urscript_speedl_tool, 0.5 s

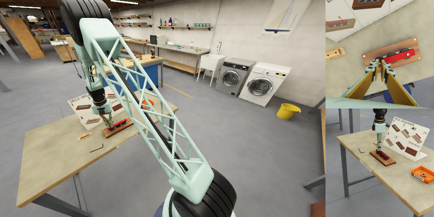R -458 691 659, 0 100 0, 96 0 27, 8. Base. Camera 769, 0 61 79, 100 0 0

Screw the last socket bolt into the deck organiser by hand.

speedl(in_tool([0.000, 0.000, 0.000, 0.00, 0.00, 1.20]), a=5)
rq_move(255)
set_base([0.000, 0.000, 0.000])
